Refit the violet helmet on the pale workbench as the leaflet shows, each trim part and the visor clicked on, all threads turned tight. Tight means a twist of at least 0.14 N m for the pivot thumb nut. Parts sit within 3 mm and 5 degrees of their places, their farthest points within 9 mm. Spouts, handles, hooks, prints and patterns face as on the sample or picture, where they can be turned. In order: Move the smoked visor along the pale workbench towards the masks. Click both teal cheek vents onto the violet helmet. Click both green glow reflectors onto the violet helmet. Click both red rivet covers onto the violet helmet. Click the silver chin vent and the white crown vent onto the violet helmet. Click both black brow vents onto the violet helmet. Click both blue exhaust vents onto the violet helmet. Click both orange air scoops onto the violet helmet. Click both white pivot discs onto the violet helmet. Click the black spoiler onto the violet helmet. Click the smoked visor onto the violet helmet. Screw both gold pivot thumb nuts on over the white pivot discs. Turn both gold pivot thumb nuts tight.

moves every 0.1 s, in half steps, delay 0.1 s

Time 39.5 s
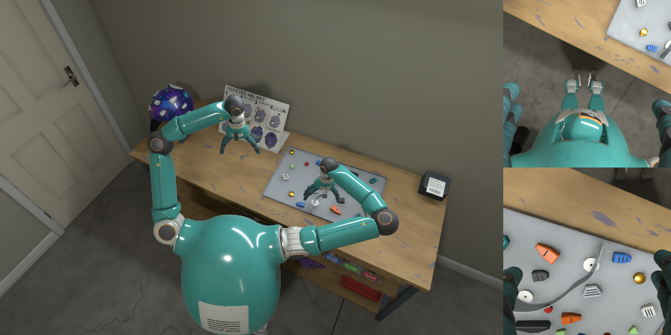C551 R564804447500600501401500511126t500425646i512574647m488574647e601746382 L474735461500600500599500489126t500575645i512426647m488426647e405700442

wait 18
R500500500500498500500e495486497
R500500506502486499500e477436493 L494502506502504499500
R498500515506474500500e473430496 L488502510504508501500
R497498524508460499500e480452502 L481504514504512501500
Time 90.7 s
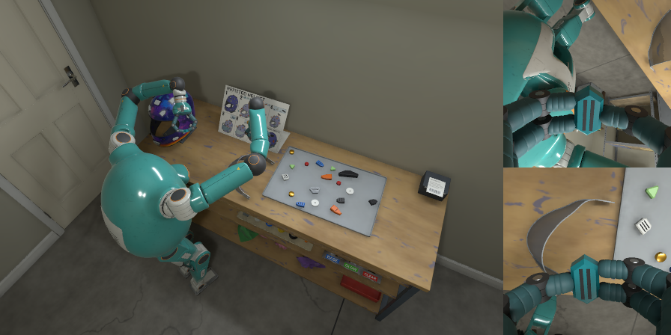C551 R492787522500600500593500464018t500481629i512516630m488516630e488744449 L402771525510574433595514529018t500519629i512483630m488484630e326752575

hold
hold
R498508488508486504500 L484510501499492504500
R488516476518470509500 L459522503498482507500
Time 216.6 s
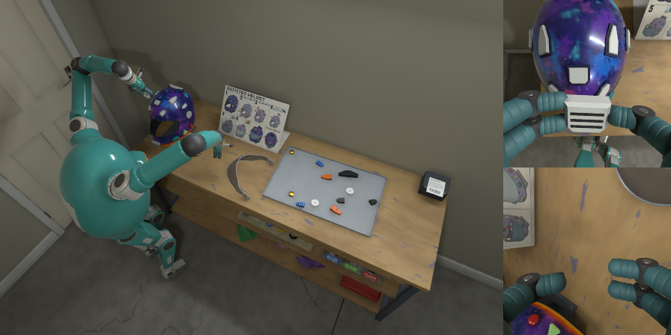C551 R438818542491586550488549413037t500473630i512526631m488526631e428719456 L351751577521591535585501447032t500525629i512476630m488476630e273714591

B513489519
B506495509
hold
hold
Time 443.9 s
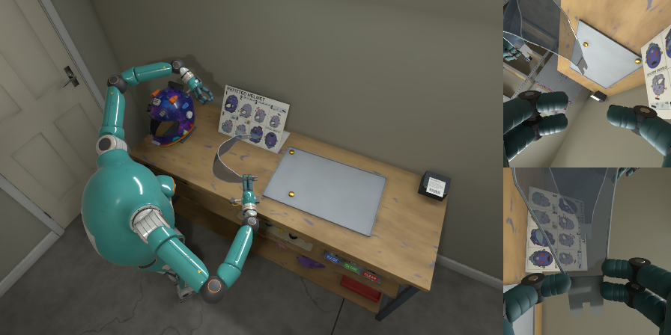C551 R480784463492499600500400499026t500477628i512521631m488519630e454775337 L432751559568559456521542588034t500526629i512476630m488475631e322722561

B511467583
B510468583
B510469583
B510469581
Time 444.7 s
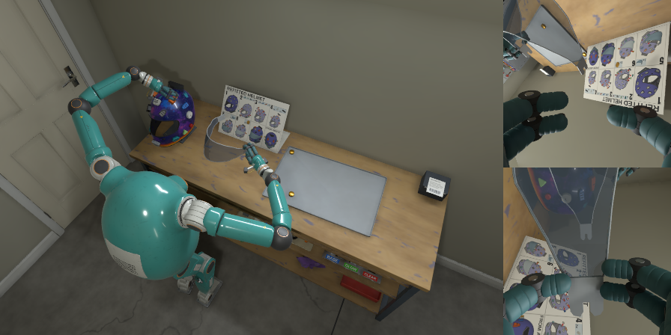C551 R476784508445499584501400500026t500477628i512521631m488519630e514775386 L388751570580559494476542588034t500526629i512476630m488475631e290722518

B508475565
B507476561
B506478556
B506481550
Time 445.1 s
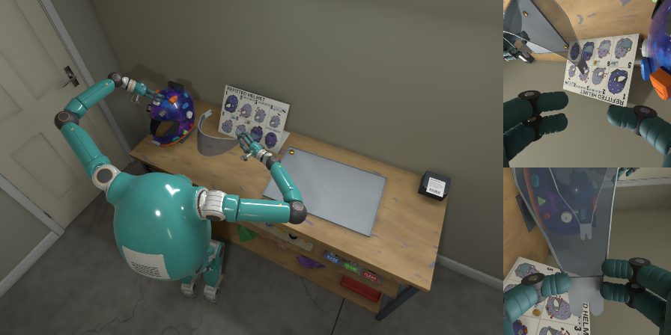C551 R468784526429499571501400500026t500477628i512521631m488519630e530775413 L369751568580559510459542581034t500526629i512476630m488475631e284722498

B505483544
B504485538
B503488532
B503490525
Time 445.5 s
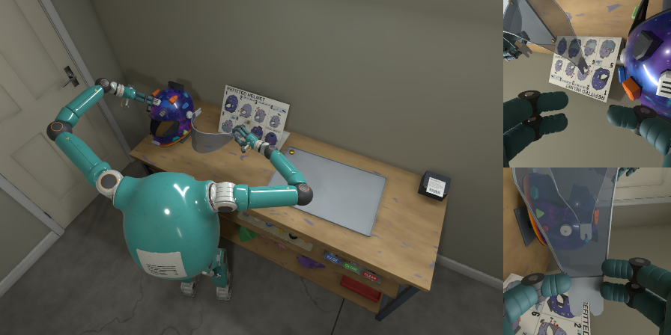C551 R461784535421500561501400500026t500477628i512521631m488519630e537775433 L358751565578559520449542575034t500526629i512476630m488475631e283722483

B502493518
B501495512
hold
hold
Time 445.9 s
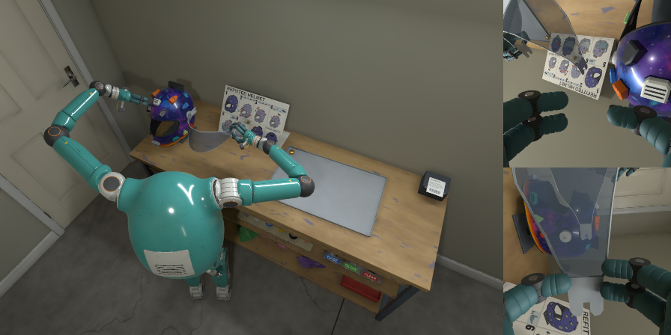C551 R457784540417499555501400500026t500477628i512521631m488519630e540775442 L352751563577559526444542571034t500526629i512476630m488475631e283722477

hold
hold
hold
hold
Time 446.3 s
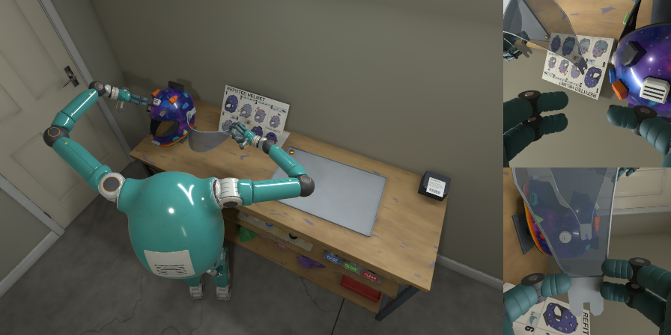C551 R457784540417500555500400500026t500477628i512521631m488519630e540775442 L352751562577559526444542571034t500526629i512476630m488475631e283722477

R497478503501500504500 L497506505500498494500
R494452506502502508500 L491516511501494489500
R488426514503502510500 L482526516501488483500
R483408520502502514500 L477530520500484479500
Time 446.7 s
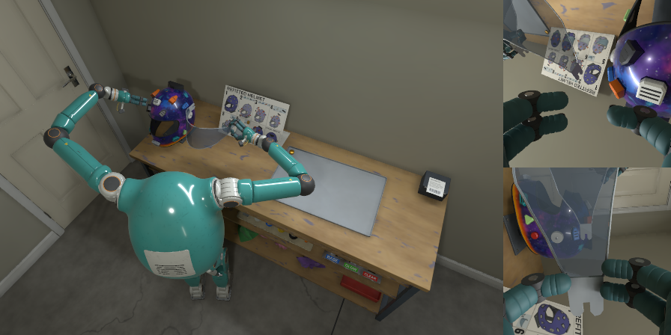C551 R456777541417496556504400499026t500477628i512521631m488519630e540774443 L351753564579555528444545570034t500526629i512476630m488475631e282724476

R476396524504504518500 L469532522500482479500
R469392529505504517500 L467532521502480479500
R460394534504506518500 L462532520500480481500
R451402538502506518500 L460532519499480484500
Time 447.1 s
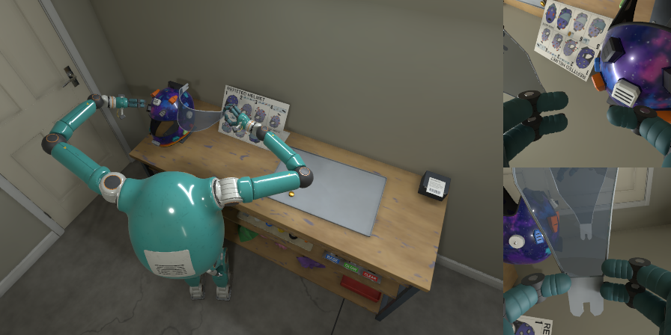C551 R451754547420485558515401495026t500477628i512521631m488519630e539770450 L344760569582542540442554562034t500526629i512476630m488475631e277730474

R434418544502506518500 L457530518500478485500
R418438547501506516500 L459530515501480489500
R404468543497504511500 L458530513501480489500
R395500539495502506500 L457528511499480492500
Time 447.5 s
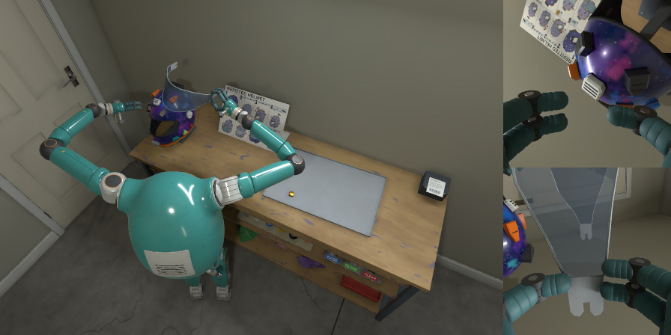C551 R435737557425475561527404494026t500477628i512521631m488519630e532770467 L335767573578534552439560552034t500526629i512476630m488475631e274735470

R393530532494500500500 L456528508499480492500
R398550524494498495500 L456526508500480494500
R406564515496496493500 L456528506498480494500
R411576509497496490500 L455528504499482496500
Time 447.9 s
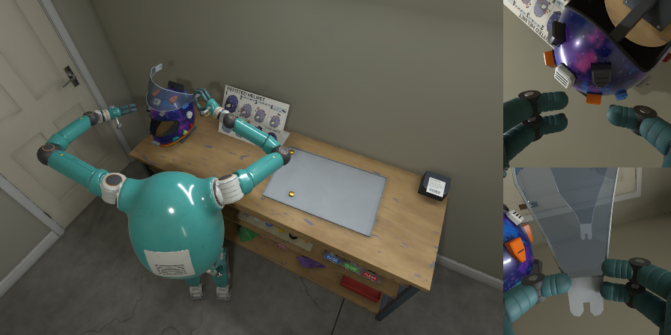C551 R412745564424479561525403498026t500477628i512521631m488519630e518775485 L325773575571530563436564543034t500526629i512476630m488475631e271738466

R418584507499496490500 L457526503499482496500
R423588503498494488500 L456526501497482497500
R431594501498494488500 L456526499497482499500
R437596499500494487500 L456526499497482499500
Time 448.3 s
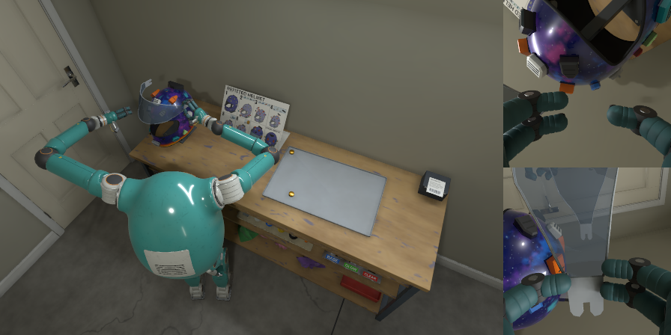C551 R396761565420486559518402500026t500477628i512521631m488519630e506784492 L316778576564529571433566533034t500526629i512476630m488475631e269740463

R443602499500494487500 L455528497496482499500
R448602502500494487500 L455526495496482501500
R457598503499496490500 L461524496498484501500
R466586506499496492500 L467522496498486501500
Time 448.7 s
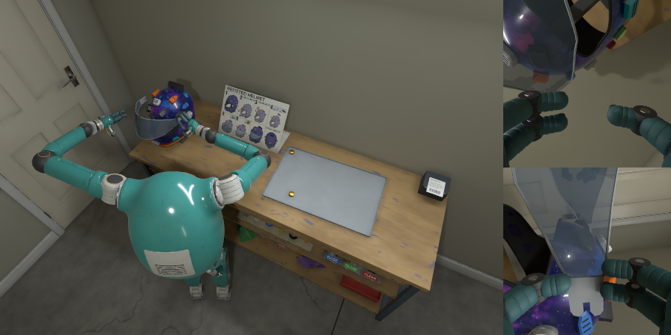C551 R382787565417495555506400500026t500477628i512521631m488519630e496793494 L305785575552531579428567521034t500526629i512476630m488475631e267741459

R480568510500496494500 L472516496498488501500
R492548513501498496500 L480510496498492501500
R498524507 L491506497
R501506502499500498500
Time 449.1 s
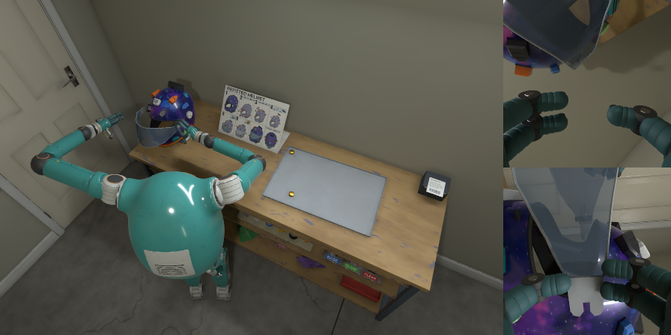C551 R378800567415499553501400500026t500477628i512521631m488519630e489799494 L299788574546533582427567515034t500526629i512476630m488475631e266742456

L500500500
hold
R500500500
hold
L501498502
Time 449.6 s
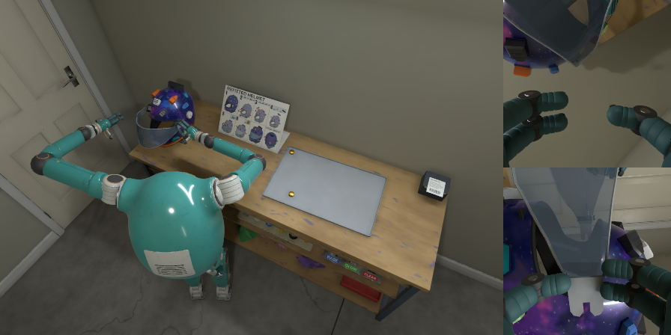C551 R378800567415500553500400500026t500477628i512521631m488519630e489799494 L299788574546533582427567515034t500526629i512476630m488475631e266742456

hold
hold
hold
R510504512501498502500
R520508523500496500500
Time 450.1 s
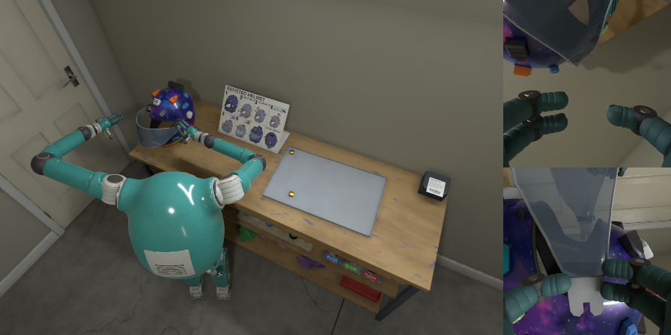C551 R378800567415500553500400500026t500477628i512521631m488519630e489799494 L299788575547533582427567515034t500526629i512476630m488475631e266742456

R524510528502496499500
R521508527
R519508526500498500500
R515502522
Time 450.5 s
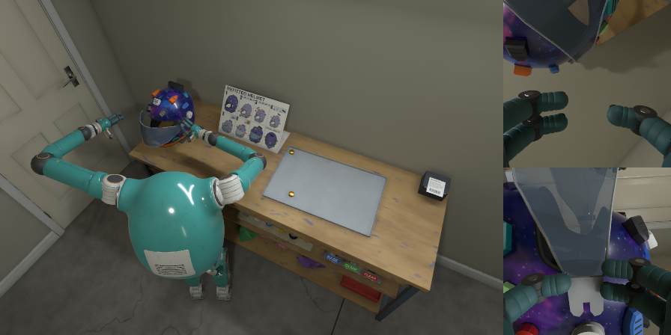C551 R382802572414500551500400499026t500477628i512521631m488519630e490797495 L299788575547533582427567515034t500526629i512476630m488475631e266742456

R512500517
R507500510
R504500505
hold
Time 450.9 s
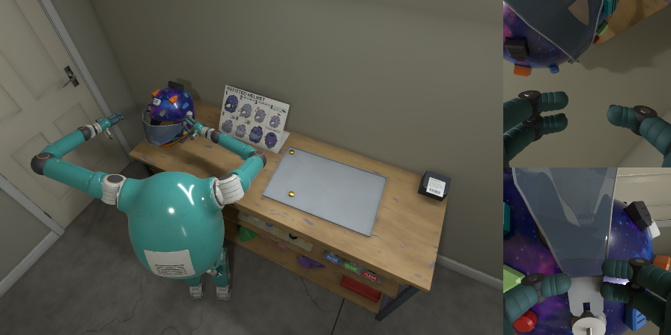C551 R385803576414500550499400499026t500477628i512521631m488519630e490795496 L299788575547533582427567515034t500526629i512476630m488475631e266742456

hold
hold
R502500506e497504499
R506498513e496500501
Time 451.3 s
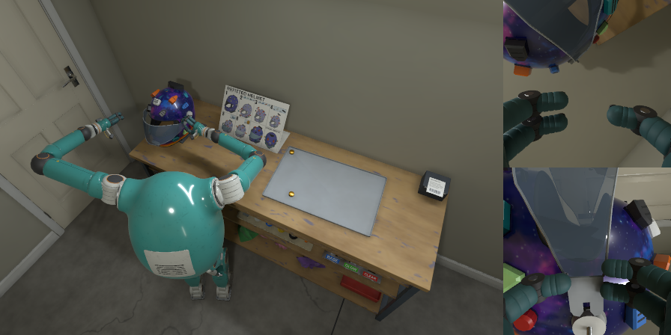C551 R385803577414500550499400499026t500477628i512521631m488519630e490795496 L299788574547533582427567515034t500526629i512476630m488475631e266742456

R509500514e497498503
R509498514e497498503
R504500511e494500502
R501498508e492498502
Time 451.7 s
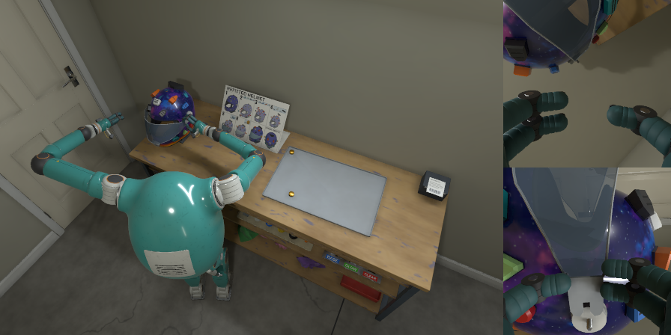C551 R387803579414500550499400499026t500477628i512521631m488519630e489795496 L299788575547533582427567515034t500526629i512476630m488475631e266742457

R498498507e494500502
R500500506e494502502
R500502506500502500500e496504501
R502498506500504500500e497504499
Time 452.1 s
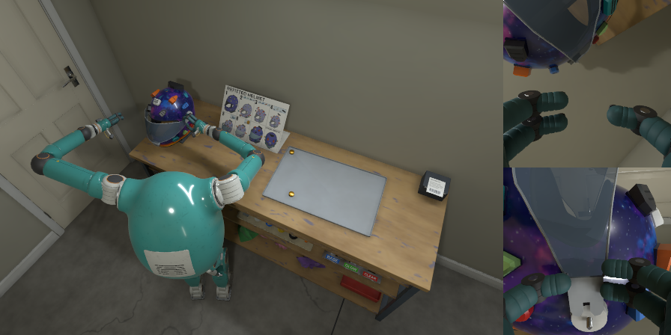C551 R387803581414500550499400499026t500477628i512521631m488519630e488794497 L299788575547533582427567515034t500526629i512476630m488475631e266742457

R502500508498504501500
R503498510501504502500
R506500511501504502500
R508502512
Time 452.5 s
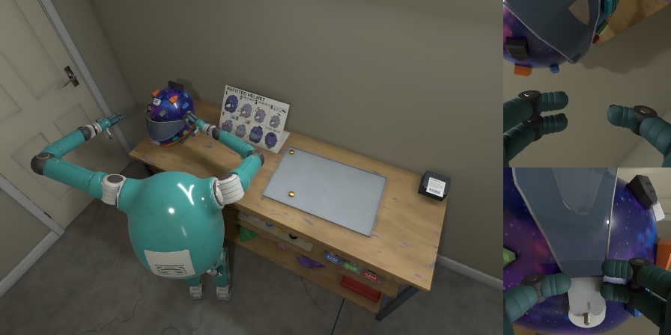C551 R387803583415500553499400499026t500477628i512521631m488519630e487795497 L299788574547533582427567515034t500526629i512476630m488475631e266742456

R508498512
R506498511
R505500509
R504500507
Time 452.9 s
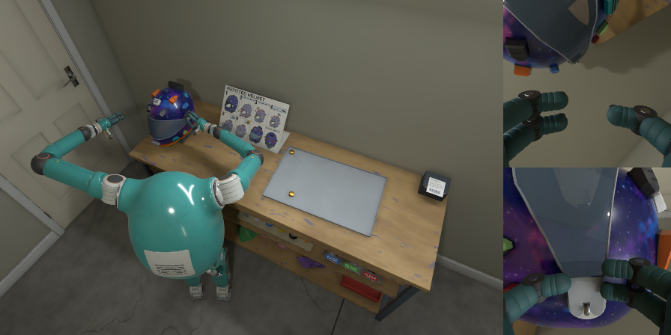C551 R389803586416500554499400499026t500477628i512521631m488519630e486794498 L299788574547533582427567515034t500526629i512476630m488475631e266742456

R502500506
R501500504
hold
hold
L520508491
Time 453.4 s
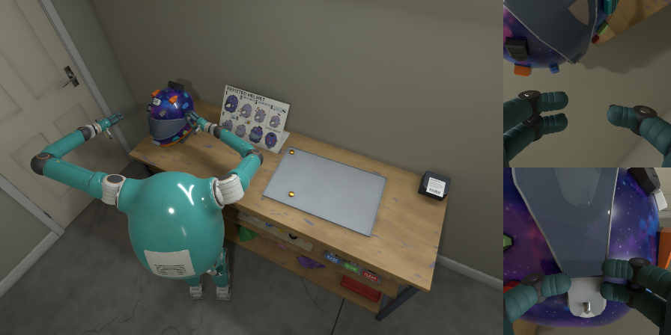C551 R389803586415500553499400499026t500477628i512521631m488519630e486794498 L299788574547533582427567515034t500526629i512476630m488475631e266742456

L541518483
L552524479
L554524479
L556524478
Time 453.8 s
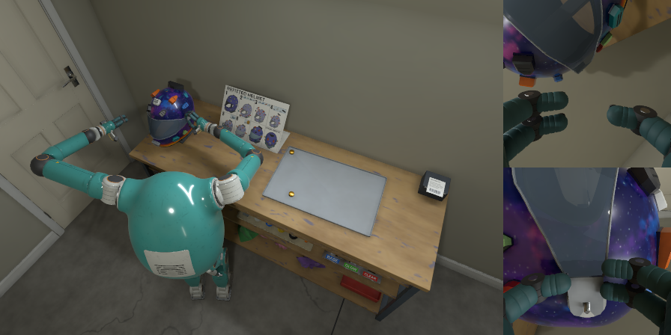C551 R389803586415500553499400499026t500477628i512521631m488519630e486794498 L306791571546533582427567515034t500526629i512476630m488475631e266743455

L555524481
L550522484
L546518487
L544518488
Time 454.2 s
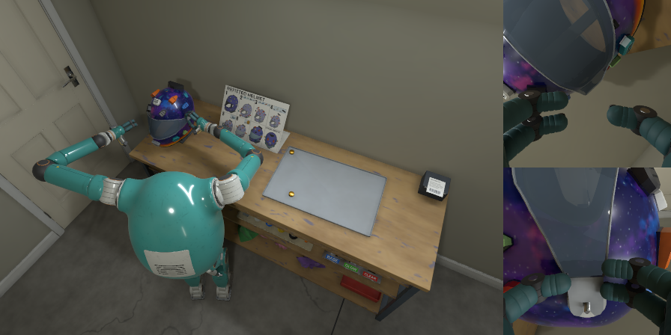C551 R389803586415500553499400499026t500477628i512521631m488519630e486794498 L318796567546533582427567514034t500526629i512476630m488475631e264751454

L543518489e499570496
L556522491e505586503
L575528493e515600514
L571524505e520586525
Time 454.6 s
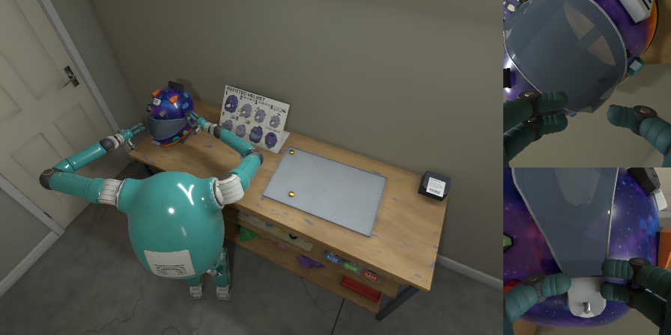C551 R389802586415500553499400499026t500477628i512521631m488519630e486794498 L329801564547533582427567514034t500526629i512476630m488475631e264767453

L554514517e522556531
L532506515
L513500507
hold
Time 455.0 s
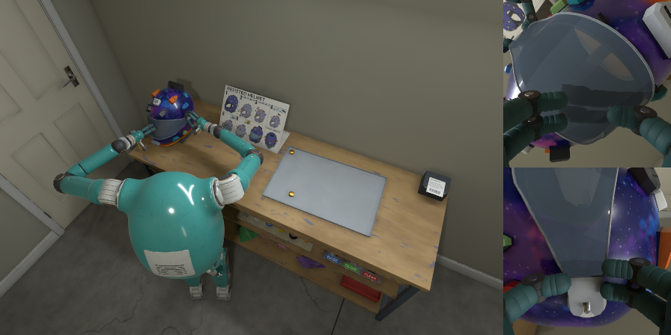C551 R389803586415500553499400499026t500477628i512521631m488519630e486794498 L340804566547533582427567515034t500526629i512476630m488475631e268780459

hold
L499504503
L499506504500498500500
L505506509
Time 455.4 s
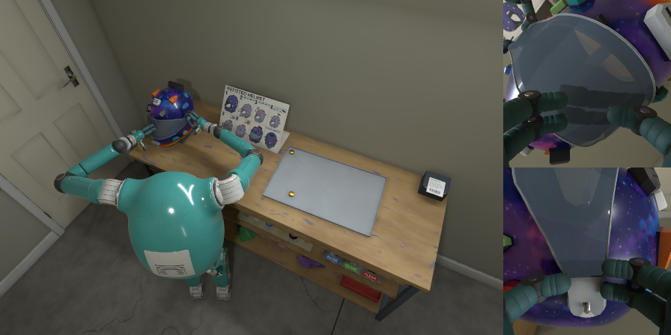C551 R389803586415500553499400499026t500477628i512521631m488519630e486794498 L341805566547533582427567515034t500526629i512476630m488475631e268780459

L509504514
L509502514
L508502512
L506504511
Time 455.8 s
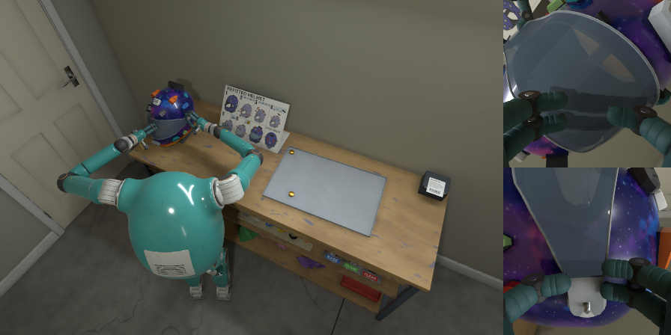C551 R389803586415500553499400499026t500477628i512521631m488519630e486794498 L342805569546533583427567514034t500526629i512476630m488475631e270782461

L506504513
L507504517t500500501
L510504518i500499501
L511504522t500500502m500499503
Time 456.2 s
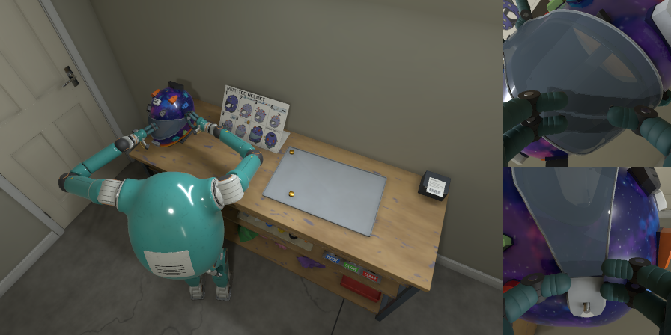C551 R389802586416500554499400499026t500477628i512521631m488519630e486794498 L342806570546533583427567514034t500526628i512476630m488475629e270783462

L512506524m500498503
L512506524t500497501i500502500m500501502
L512506525t500494500i500504500m500503501
Lt500491499i500507499m500506501
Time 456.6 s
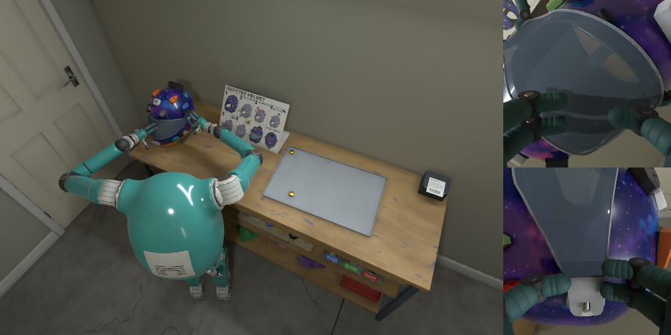C551 R389802586416500554499400499026t500477628i512521631m488519630e486794498 L343806570546533583427567514034t500527627i512476629m488475628e271783463

L512506524t500489498i500508498m500507500
L507506517i500508499
L501506510t500495501i500505500
L497506503t500499503i500501502m500503503
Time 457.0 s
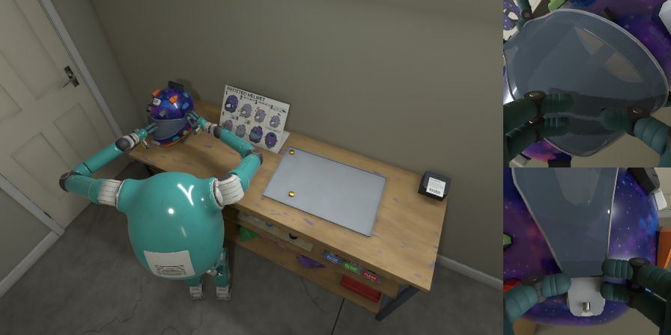C551 R389802586416500554499400499026t500477628i512521631m488519630e486794498 L344805570546532583427566515022t500519624i512482627m488478626e271783463

L494504495t500502503i500498502m500502503
L489502487t500504503i500496502m500500503
L488500483t500505502m500498501
L492496488t500506503i500494502m500495502
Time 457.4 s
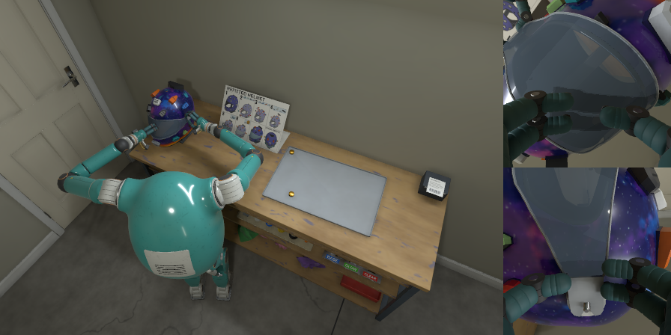C551 R389802586415500553499400499026t500477628i512521631m488519630e486794498 L342806568546533583427567514024t500520627i512480629m488479629e270783461

Lt500505502
L500500500i500497501
hold
hold
hold
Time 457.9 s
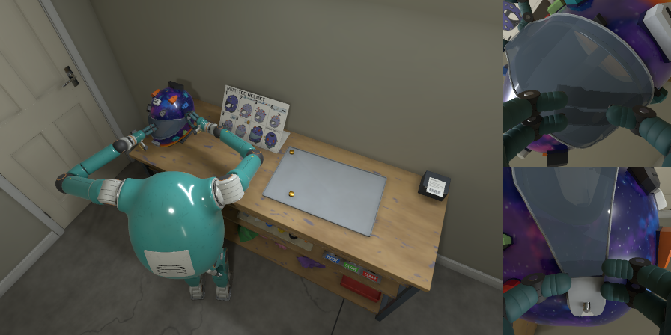C551 R389802586416500553499400499026t500477628i512521631m488519630e486794498 L341805567546533583427567514033t500526629i512475630m488475631e269782459

L494498489
R498500501 L490498480
L486498477
R497500499 L488496481
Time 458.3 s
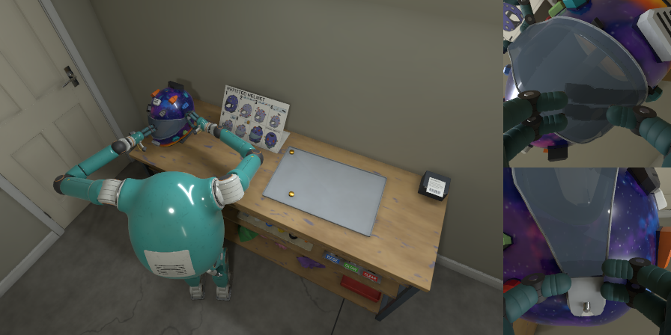C551 R389802586416500554499400499026t500477628i512521631m488519630e486794498 L340805564546533583427567514034t500526629i512475630m488475631e268781457

L494498487
hold
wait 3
L498500501
hold
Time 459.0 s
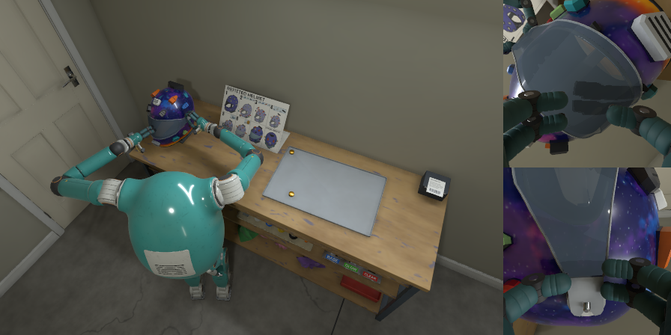C551 R389802586416500554499400499026t500477628i512521631m488519630e486794498 L338804562546533583427567514034t500526629i512475630m488475631e266779454

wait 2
R500500500i500499499
R501502502500500500500t500499500i500499500m500501500
Rt500498500i500502500m500502500
Rt500497500i500503500m500503500
Rt500495500i500505500m500505500 L500502500
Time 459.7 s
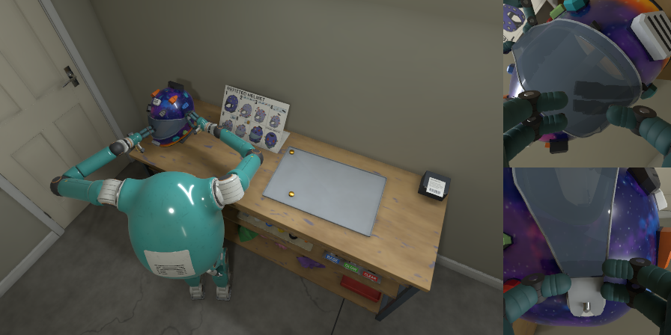C551 R389802587415500553499400499026t500477628i512521630m488519630e486794498 L338804562546533583427567514034t500526629i512475630m488475631e266779454

R502500499t500490501i500510501m500511501 L500498500502500499500
R510500493502500499500t500489502 L501480502508502498500
R520500485506496498500t500489502i500505500 L503456503513504494500
R533498477514490491500t500490501 L509428510519506488500
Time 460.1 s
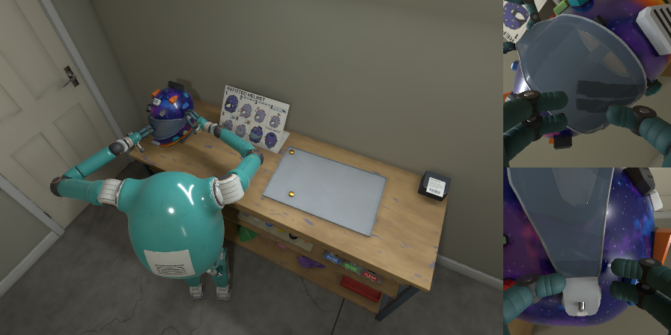C551 R390801586415499553499400497041t500471630i512530631m488529630e487794498 L338801562547529583428567517034t500526629i512475630m488475631e266779454

R543496472522484485500m500501500 L519406513526510483500
R542480474530478482500t500501500 L529390512532516482500
R529484478531476480500t500504500 L532390507532520482500
R526490481531476480500t500505500 L535392497531526484500
